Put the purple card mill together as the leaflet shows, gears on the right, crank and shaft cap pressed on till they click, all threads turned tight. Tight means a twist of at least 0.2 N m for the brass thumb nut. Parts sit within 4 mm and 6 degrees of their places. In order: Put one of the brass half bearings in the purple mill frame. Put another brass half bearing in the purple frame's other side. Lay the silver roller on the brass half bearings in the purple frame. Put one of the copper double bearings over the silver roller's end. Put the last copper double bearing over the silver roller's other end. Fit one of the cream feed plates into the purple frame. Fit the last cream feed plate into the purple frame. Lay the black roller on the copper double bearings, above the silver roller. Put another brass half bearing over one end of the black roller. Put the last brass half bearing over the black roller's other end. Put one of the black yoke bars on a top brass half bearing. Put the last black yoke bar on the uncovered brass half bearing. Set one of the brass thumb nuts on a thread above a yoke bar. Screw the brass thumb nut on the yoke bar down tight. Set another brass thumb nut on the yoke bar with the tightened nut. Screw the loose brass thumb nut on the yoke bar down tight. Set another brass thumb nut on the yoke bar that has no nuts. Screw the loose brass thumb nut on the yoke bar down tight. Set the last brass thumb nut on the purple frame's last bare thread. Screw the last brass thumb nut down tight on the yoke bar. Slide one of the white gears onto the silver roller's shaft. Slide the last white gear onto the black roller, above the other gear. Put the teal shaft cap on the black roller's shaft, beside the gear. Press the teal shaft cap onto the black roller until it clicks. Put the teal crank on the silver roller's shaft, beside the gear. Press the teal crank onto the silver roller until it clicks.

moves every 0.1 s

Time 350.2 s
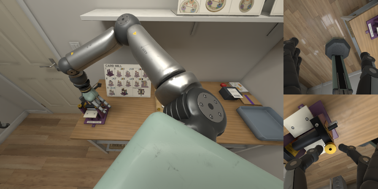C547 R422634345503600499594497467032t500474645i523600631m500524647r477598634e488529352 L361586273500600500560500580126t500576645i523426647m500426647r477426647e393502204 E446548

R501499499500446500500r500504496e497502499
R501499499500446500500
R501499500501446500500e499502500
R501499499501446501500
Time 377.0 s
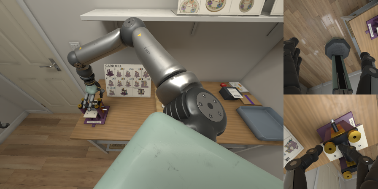C547 R422633358499600497468497405033t500474645i523602629m500524646r477602630e492532356 L361586273500600499560500580126t500576645i523426647m500426647r477426647e393502204 E446548

R501499499500445500500e493505498
R502500499500446500500
R501499499500445500500e494501497
R501499499501445500500
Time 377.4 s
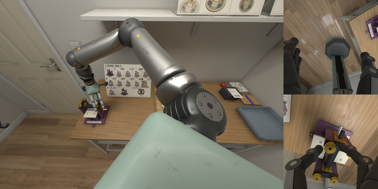C547 R422633358501600497548496412033t500474645i523602629m500524646r477602629e491532355 L361586273500600500560500580126t500576645i523426647m500426647r477426647e393502204 E446548

R501499499501445500500e492501496
R501499499500445500500
R501499500500447500500e494501497
R501499500501445500500e494501497
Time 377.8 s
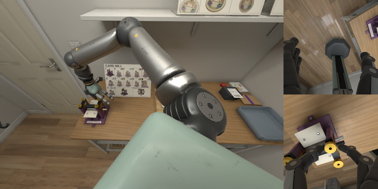C547 R423633358503600499597497476033t500474645i523602629m500524646r477602629e489531354 L361586273500600500560500580126t500576645i523426647m500426647r477426647e393503204 E446548

R502500500501446500500e497503499
R501499499500446500500e497502499
R501499499500446500500e498502500
R500499499500445500500
